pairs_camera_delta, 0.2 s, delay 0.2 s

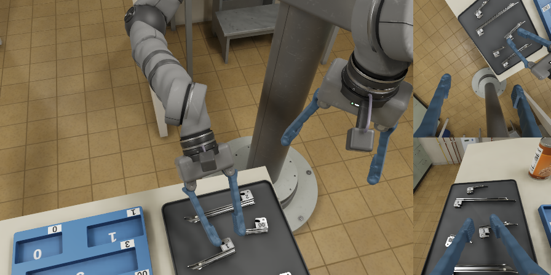R 37 177 684, 30 95 11, -91 32 -25, 33. L 193 26 570, -2 59 81, -87 -41 28, 124. Camera 731, 2 -59 -81

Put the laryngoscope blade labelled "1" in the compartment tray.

R: position x=+0 y=+19 z=+31 | L: position x=+0 y=+0 z=+0
